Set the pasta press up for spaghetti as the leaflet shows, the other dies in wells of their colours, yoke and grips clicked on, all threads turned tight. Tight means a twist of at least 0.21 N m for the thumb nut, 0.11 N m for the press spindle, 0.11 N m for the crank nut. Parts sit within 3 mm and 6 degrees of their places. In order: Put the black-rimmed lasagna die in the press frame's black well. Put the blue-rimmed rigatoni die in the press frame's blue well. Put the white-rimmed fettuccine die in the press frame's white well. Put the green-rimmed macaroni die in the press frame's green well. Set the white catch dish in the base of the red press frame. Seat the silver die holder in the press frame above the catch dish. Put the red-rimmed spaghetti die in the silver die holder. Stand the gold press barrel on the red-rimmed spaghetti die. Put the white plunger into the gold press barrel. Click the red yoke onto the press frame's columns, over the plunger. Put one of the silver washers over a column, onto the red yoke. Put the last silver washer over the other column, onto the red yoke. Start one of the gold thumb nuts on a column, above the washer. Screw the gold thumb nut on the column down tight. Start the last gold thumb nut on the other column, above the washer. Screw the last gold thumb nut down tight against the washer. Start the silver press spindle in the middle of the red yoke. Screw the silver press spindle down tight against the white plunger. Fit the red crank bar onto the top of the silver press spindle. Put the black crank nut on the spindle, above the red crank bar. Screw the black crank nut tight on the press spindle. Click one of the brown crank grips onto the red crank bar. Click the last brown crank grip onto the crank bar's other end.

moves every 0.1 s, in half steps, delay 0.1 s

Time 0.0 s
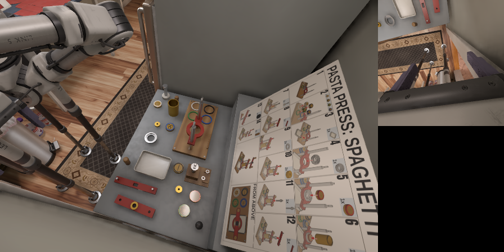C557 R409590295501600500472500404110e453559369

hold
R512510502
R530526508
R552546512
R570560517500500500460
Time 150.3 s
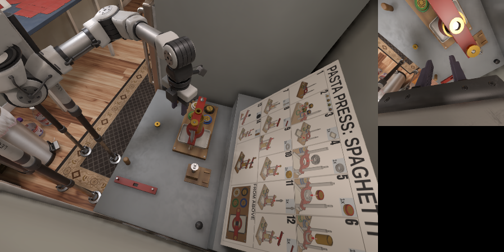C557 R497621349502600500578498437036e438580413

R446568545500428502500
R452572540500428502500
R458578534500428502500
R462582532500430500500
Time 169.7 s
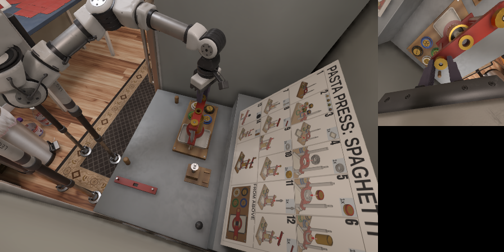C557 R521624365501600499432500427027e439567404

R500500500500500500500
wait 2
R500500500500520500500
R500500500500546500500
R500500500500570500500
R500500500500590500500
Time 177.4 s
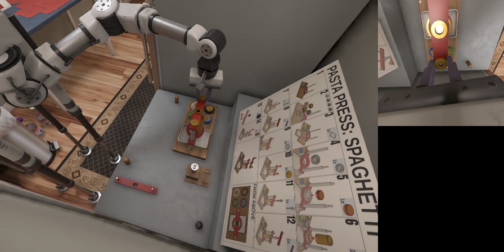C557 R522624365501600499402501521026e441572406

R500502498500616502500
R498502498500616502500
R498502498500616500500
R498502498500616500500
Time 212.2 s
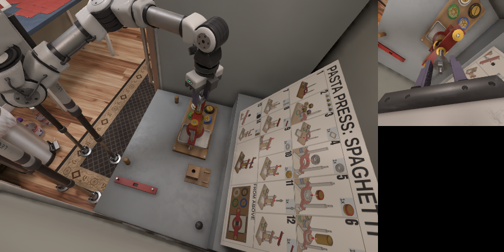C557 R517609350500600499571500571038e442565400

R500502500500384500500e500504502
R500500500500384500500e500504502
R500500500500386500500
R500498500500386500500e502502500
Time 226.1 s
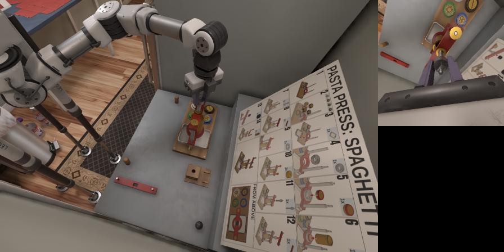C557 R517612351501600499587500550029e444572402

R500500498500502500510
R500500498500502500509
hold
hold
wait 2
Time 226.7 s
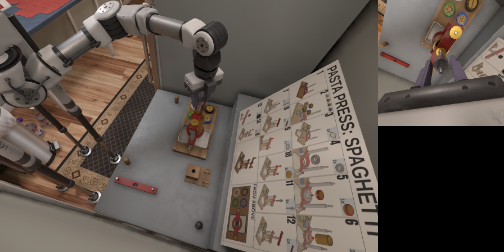C557 R517612350501600499587500549039e444572401

R500488502
R500468502
R500452500
R500446500
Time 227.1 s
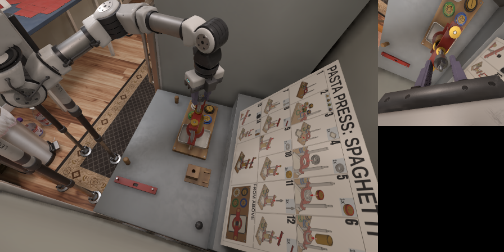C557 R517609350501600499587500549038e444571401

R492452494500498500500
R478460482500494500500
R458474462500490500500
R437496441500486500500
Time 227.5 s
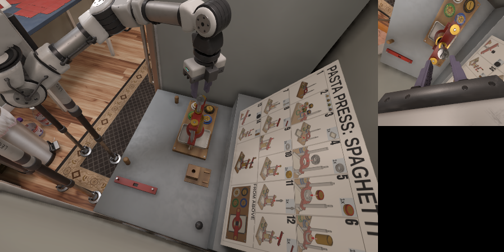C557 R515598349501600499586500550038e443566399

R421516427500482500500
R417530423500478500500
R417544425498476502500
R419556429498476502500
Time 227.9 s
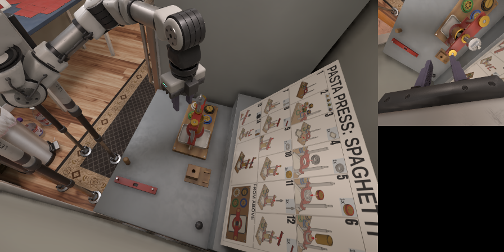C557 R499601334501600500579499561038e440563401

R425566433500474502500e518532500
R429576435500472502500e526542496
R435586441498472500500
R440590447500474500500
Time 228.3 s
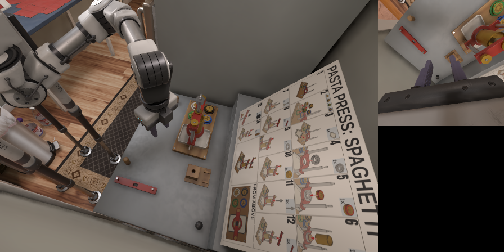C557 R482615320501600500565500576038e443568401

R444594449500474502500
R446598451498474502500
R446598453498474500500
R444596453500476500500
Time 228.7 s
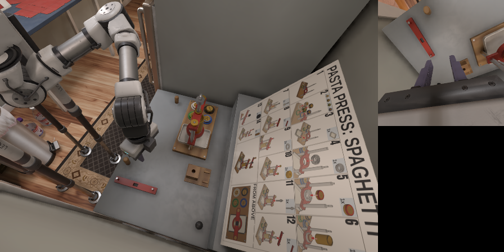C557 R470636309500600500549500587038e448572396

R446596453500478500500
R452594458500480500500
R460584466500486500500
R472566478498490500500
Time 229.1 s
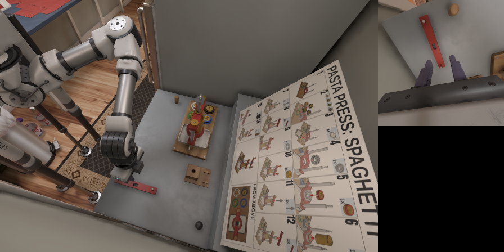C557 R458657299500600500533500594038e455578386

R484542488498494500500
hold
hold
hold
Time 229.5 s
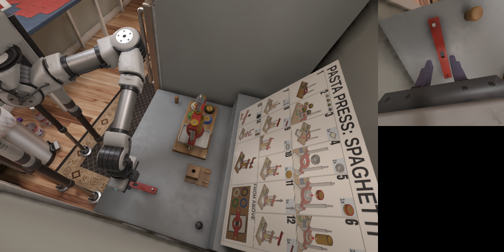C557 R454667296500600500528500596038e458582382

R500500500
R502504500
R506524500500498500500
R508546502
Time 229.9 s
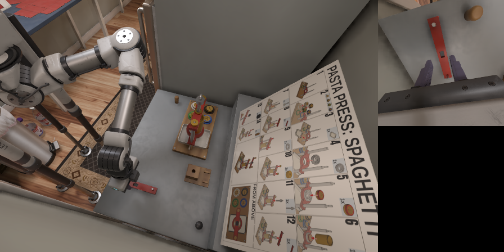C557 R455667296500600500528501596038e458583382

R506556502
R502554500
R500542500
R500528500
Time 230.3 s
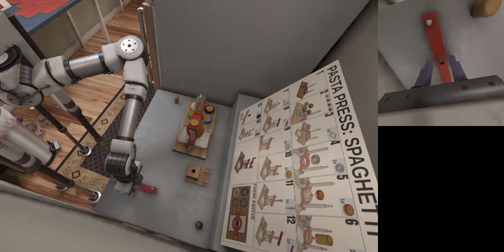C557 R456679296500600500527500596038e459589381

R500514500
hold
hold
R500500500500500500472
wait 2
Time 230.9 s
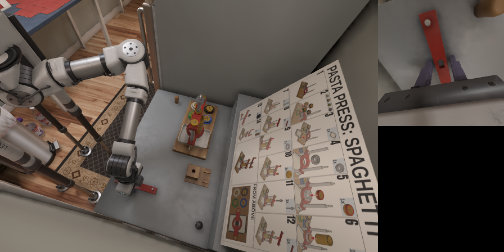C557 R456682296500600499527501596038e460591380

hold
hold
hold
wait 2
R502476504502496500500
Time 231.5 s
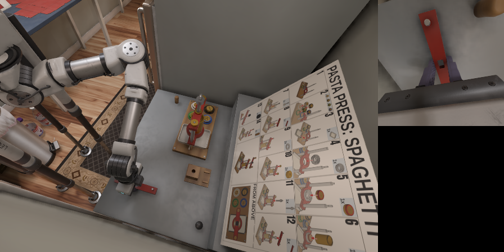C557 R456682296500600499527501596026e460591380

R508450508502490500500
R522426522500482500500
R536410538500472500500
R546402548500462500500e461448558
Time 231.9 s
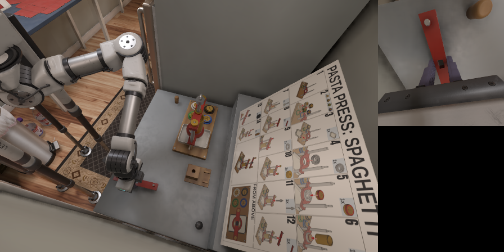C557 R458672298500600500520500598026e458585383

R552400552500454500500e459454554
R553400555500450500500e458454550
R553400555500448500500e464478548
R553402557502444498500e468486542
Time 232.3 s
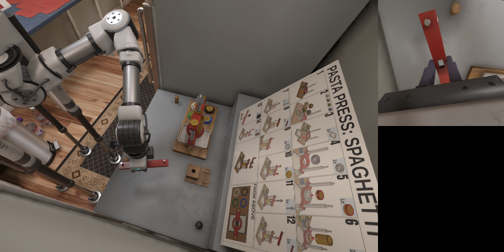C557 R468651309500600500487500599026e449574396

R553406559502442500500e472490534
R557408561500444500500e476490526
R559410563500444500500e474478522
R561412567502444500500e474464512
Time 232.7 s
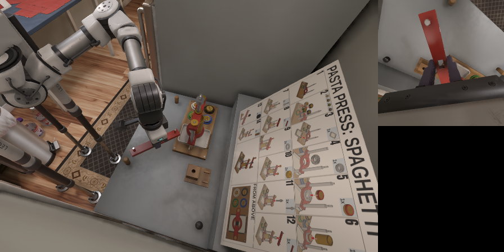C557 R480630322500600500447500585026e442572404

R563416569502444500500e478468506
R565420569502448498500e492492504
R565424571502452498500e496492500
R565428571500456500500
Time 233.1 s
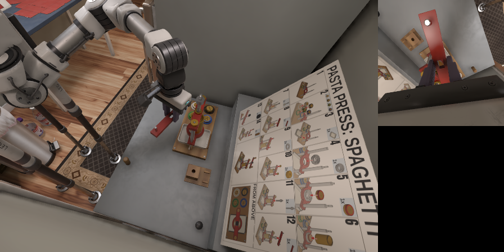C557 R494611337500600500417500556026e438567406

R561436567500462500500
R549460554502474498500
R536482538502484498500
R518494518
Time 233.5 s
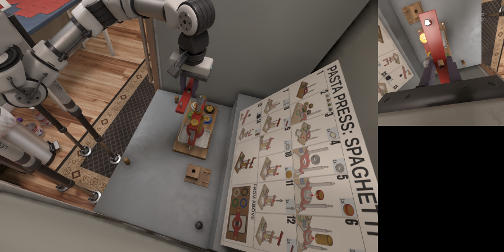C557 R507598350500600500405500531026e438563404

hold
hold
hold
hold
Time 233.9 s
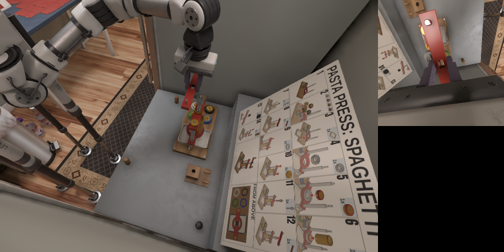C557 R509598353500600500404500528026e438563403

R514502496
R528504492
R532506490
R528508490
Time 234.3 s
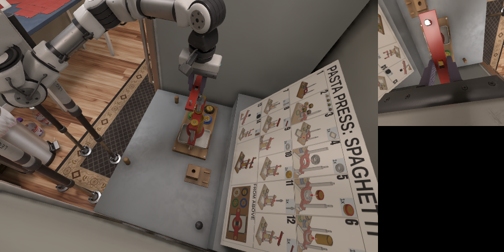C557 R513599352500600500404500528026e440564401

R518506494
R510506496
R504508498
R500512500
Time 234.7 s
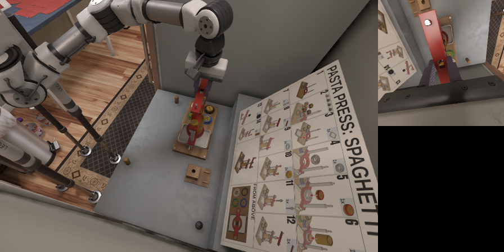C557 R517601350500600500404500528026e443565398

R500516500
R500518500
R500516500
R500512500
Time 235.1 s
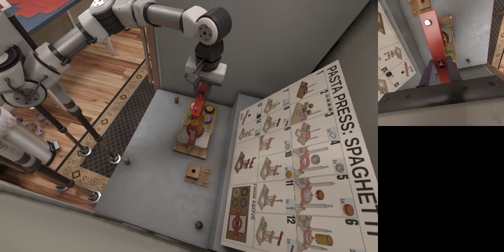C557 R517605350500600500404500528026e444566399

R498510500
R498510500
R500506500
hold
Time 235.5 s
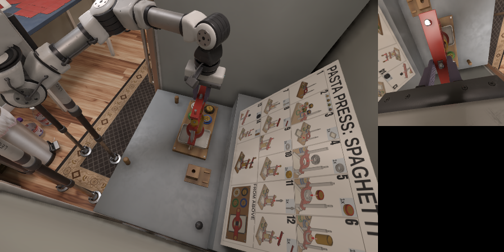C557 R517607350500600500404500528026e444568400

hold
R500502500500500500510
R500502500500500500509
hold
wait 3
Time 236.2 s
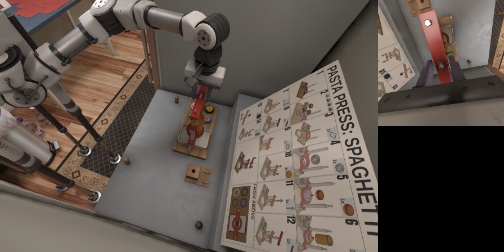C557 R517607350500600500404500528035e443568400

R500490500
R500470500
R500454498500502500500
R500446496502504500500
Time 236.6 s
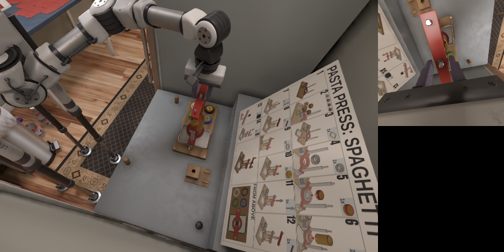C557 R517605350500600500404500528035e443567399

R502452476502510498500
R505466446502518494500
R505482416502526492500
R505498396504534490500
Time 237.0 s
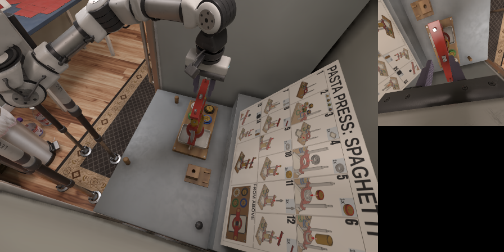C557 R517595344502600501407502536035e445562393

R505512386504540490504
R505522386504544488500
R505534388504548486500
R505544392506550486500
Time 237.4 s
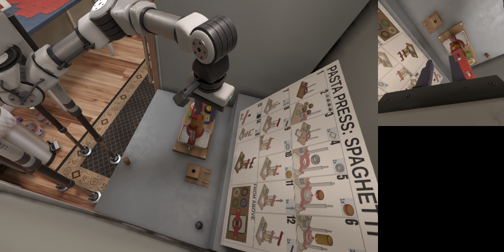C557 R518596321510599502421507561037e451562381

R505554396506552486500
R505564402504552486500
R505574408504554486500
R505582416506554484500
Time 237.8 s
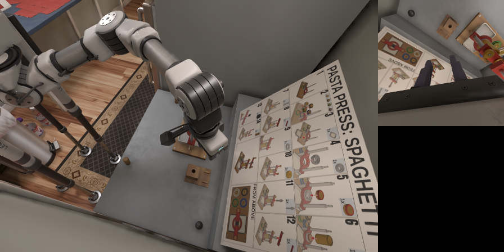C557 R519608298521598500451510587039e456567371

R503586420506554484500e522550472
R503588420504554486500
R503588422504552486500
R503590424504550486500
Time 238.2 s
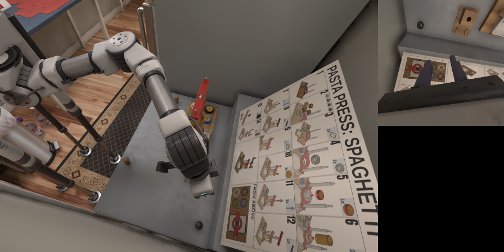C557 R520626280531595494491509599039e461577364

R503594428504548488500
R503598436504546488500
R500602450504542488500
R500604464502536490500
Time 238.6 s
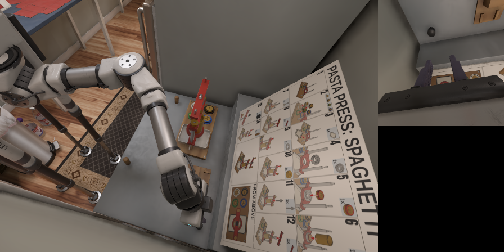C557 R520647264536592485528505596039e464588356

R500592478502528492500
R500572490502520494500
R500544496500512496500
R500518500
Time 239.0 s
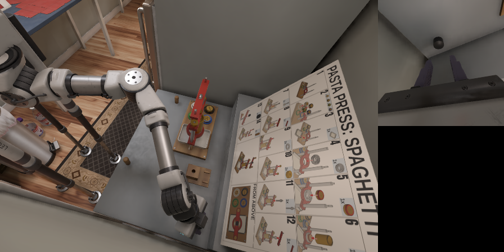C557 R520666258538590479549500587039e465599353

hold
hold
hold
R500520500500504500500
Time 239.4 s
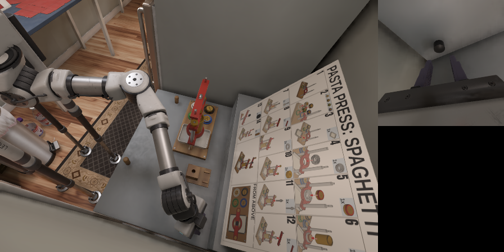C557 R520668258538590478550500586039e465600353

R500538500500506500500
R500542500500504500500
R500536500500502500500
R500530502
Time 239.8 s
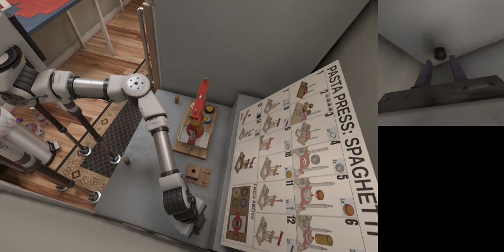C557 R520675258537590477553500585039e465603353

R500522500
R500512500
R498504500
hold
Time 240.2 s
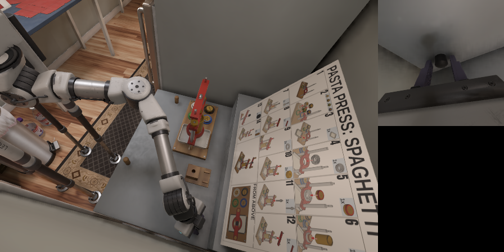C557 R520679258537590477553500585039e465606353

R500500500500502500472
hold
hold
hold
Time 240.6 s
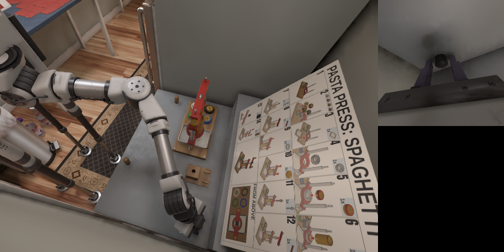C557 R520679258537590476554500584038e465606353

hold
hold
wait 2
R500474502500496500500
R500442504500490500500
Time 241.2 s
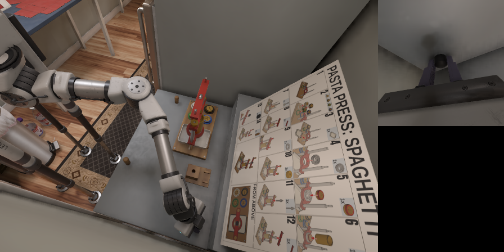C557 R520679258537590476554500584027e465606353

R502410512500480500500
R504394522500468500500
R502386536500460500500
R500386550500456500500
